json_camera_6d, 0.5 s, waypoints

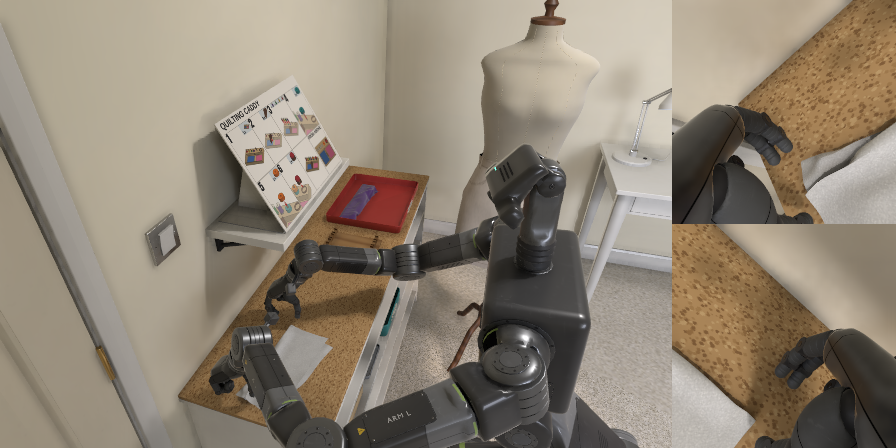R -144 259 1285, 16 85 51, -95 0 31, 53, tips 15 14 124, 24 83 125, 6 81 125, -10 40 66, -21 39 60. L -231 398 1076, 16 86 49, 90 7 -42, 54, tips 15 -13 124, 24 -85 125, 6 -80 125, -10 -40 66, -21 -39 59. Base. Camera 961, -3 -84 -55
{"right": {"position": [-0.144, 0.259, 1.285], "rotation": [-0.260, 0.533, -0.805, -0.952, 0.000, 0.307], "gripper": 0.053, "thumb": [0.015, 0.014, 0.124], "index": [0.024, 0.083, 0.125], "middle": [0.006, 0.081, 0.125], "ring": [-0.010, 0.040, 0.066], "little": [-0.021, 0.039, 0.060]}, "left": {"position": [-0.231, 0.398, 1.076], "rotation": [0.396, -0.514, 0.761, 0.904, 0.071, -0.422], "gripper": 0.054, "thumb": [0.015, -0.013, 0.124], "index": [0.024, -0.085, 0.125], "middle": [0.006, -0.080, 0.125], "ring": [-0.010, -0.040, 0.066], "little": [-0.021, -0.039, 0.059]}, "base": [0.000, 0.000, 0.000]}

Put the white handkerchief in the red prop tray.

{"right": {"position": [-0.136, 0.246, 1.266], "rotation": [0.035, 0.582, -0.813, -0.998, -0.015, -0.054], "gripper": 0.052, "thumb": [0.015, 0.013, 0.124], "index": [0.024, 0.081, 0.126], "middle": [0.006, 0.080, 0.126], "ring": [-0.010, 0.040, 0.066], "little": [-0.021, 0.039, 0.060]}, "left": {"position": [-0.201, 0.386, 1.055], "rotation": [0.644, -0.400, 0.652, 0.763, 0.395, -0.512], "gripper": 0.052, "thumb": [0.015, -0.014, 0.124], "index": [0.024, -0.081, 0.125], "middle": [0.006, -0.080, 0.125], "ring": [-0.010, -0.040, 0.065], "little": [-0.022, -0.039, 0.060]}, "base": [0.000, 0.000, 0.000]}
